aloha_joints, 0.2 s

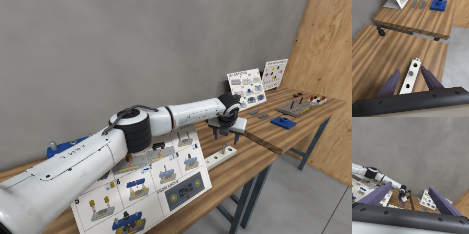R joints 66 47 3 139 -93 79 7, 371 -129 1395, 67 74 -7, 69 -59 42, 128. L joints 87 8 -86 45 -115 65 41, 748 104 990, 53 0 -85, 0 -100 0, 72. Torso joints 401. Base. Head 28 28. Camera 150 43 1398, 78 41 -47, 47 -88 0
[1.513, 0.146, -1.495, 0.786, -2.009, 1.138, 0.711, 0.56, 1.154, 0.822, 0.044, 2.423, -1.627, 1.385, 0.127, 1.00, 0.401, 0.000, 0.000, 0.000, 0.487, 0.490]

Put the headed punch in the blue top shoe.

[1.482, 0.145, -1.506, 0.781, -2.024, 1.106, 0.722, 0.56, 1.155, 0.822, 0.044, 2.423, -1.627, 1.385, 0.127, 1.00, 0.401, 0.000, 0.000, 0.000, 0.486, 0.490]
